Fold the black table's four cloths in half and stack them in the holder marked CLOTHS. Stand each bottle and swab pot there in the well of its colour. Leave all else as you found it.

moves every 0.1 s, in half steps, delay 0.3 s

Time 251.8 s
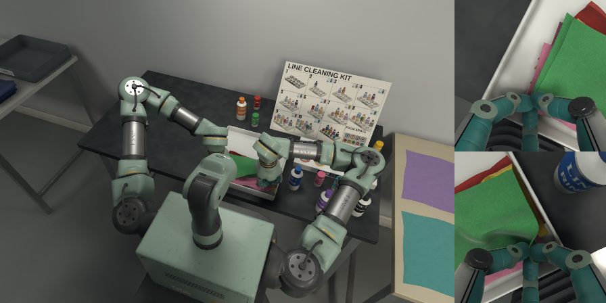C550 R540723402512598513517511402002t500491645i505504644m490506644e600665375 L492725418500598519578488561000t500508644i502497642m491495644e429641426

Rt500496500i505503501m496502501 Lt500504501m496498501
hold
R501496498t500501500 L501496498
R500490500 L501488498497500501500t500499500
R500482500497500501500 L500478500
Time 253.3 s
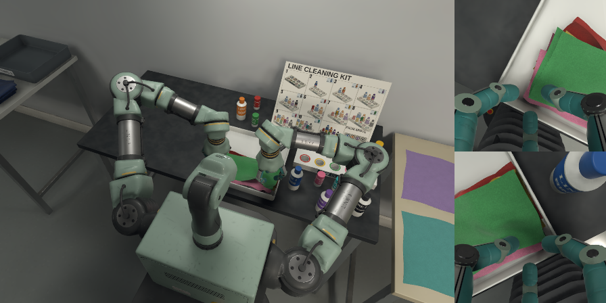C550 R540713403511599508517506402030t500477647i520512647m479511647e599659375 L492713421499599516578491562030t500523647i520489647m480489647e427635422

R490462503 L489462528503500499500
R492464503495500502500 L490466526503500499500
R493468502 L491468524
R495472502 L493474519503500499500
R496482500 L498480512
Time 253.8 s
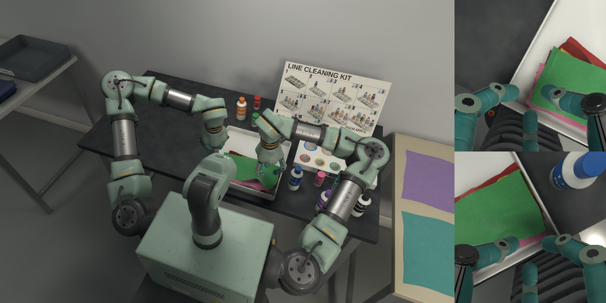C550 R538705404509600504516503401030t500477647i520512647m479511647e597654375 L490705427499599517578490561030t500523647i520489647m480489647e422632420

hold
L500494500
hold
hold
R494496498499500502500t500495500i504502500m496503500 L493494512t500505500i504498500m496498500
